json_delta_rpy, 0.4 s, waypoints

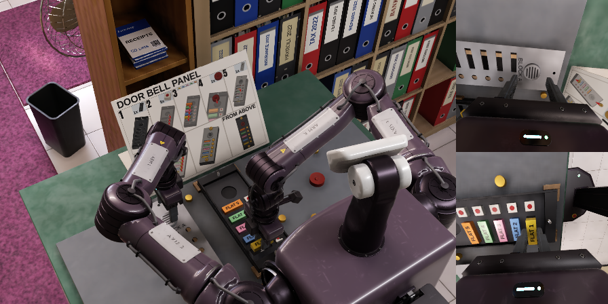R 365 -25 68, 0 0 -100, -100 3 0, 19. L 568 139 92, 0 0 -100, 100 -3 0, 60. Base. Camera -305 503 1441, 54 -34 -77, -54 -84 0

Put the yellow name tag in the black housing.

{"right": {"position": {"x": 0.0, "y": 1.3, "z": -14.4}, "grip": 0.00}, "left": {"position": {"x": 0.0, "y": 0.1, "z": 0.0}}}
